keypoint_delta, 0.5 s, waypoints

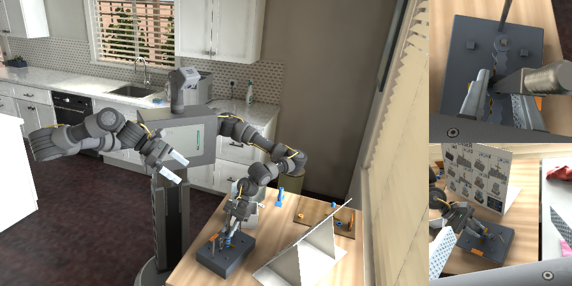R -93 527 899, 81 58 -11, -13 0 -99, 110. L 92 885 1011, -38 83 -41, -73 0 68, 27. Base. Camera 1016, 2 42 91, 100 -4 0

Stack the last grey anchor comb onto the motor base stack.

R500500500 L499504500491502510513501490
